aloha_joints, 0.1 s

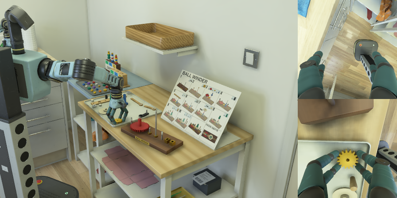R joints 55 121 -82 129 -90 61 36, 244 -471 818, 0 0 -100, -89 45 0, 39, tips 19 -26 131, 19 29 131, -19 27 131, -19 -25 131. L joints 78 96 -46 127 -68 114 -54, 301 371 1046, 0 0 -100, 0 -100 0, 112, tips 19 66 131, 19 -66 131, -19 -66 131, -19 66 131. Torso joints 624. Base. Camera -1064 -1344 1620, 81 42 -40, 46 -89 0
[1.365, 1.677, -0.807, 2.222, -1.191, 1.992, -0.936, 1.00, 0.019, 0.066, 0.131, 0.019, -0.066, 0.131, -0.019, -0.066, 0.131, -0.019, 0.066, 0.131, 0.952, 2.118, -1.426, 2.253, -1.576, 1.072, 0.626, 0.35, 0.019, -0.026, 0.131, 0.019, 0.029, 0.131, -0.019, 0.027, 0.131, -0.019, -0.025, 0.131, 0.624, 0.000, 0.000, 0.000]

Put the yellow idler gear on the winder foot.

[1.366, 1.678, -0.807, 2.222, -1.190, 1.993, -0.936, 1.00, 0.019, 0.066, 0.131, 0.019, -0.066, 0.131, -0.019, -0.066, 0.131, -0.019, 0.066, 0.131, 0.963, 2.141, -1.408, 2.259, -1.548, 1.087, 0.621, 0.22, 0.019, -0.023, 0.130, 0.019, 0.021, 0.130, -0.019, 0.022, 0.130, -0.019, -0.019, 0.129, 0.624, 0.000, 0.000, 0.000]
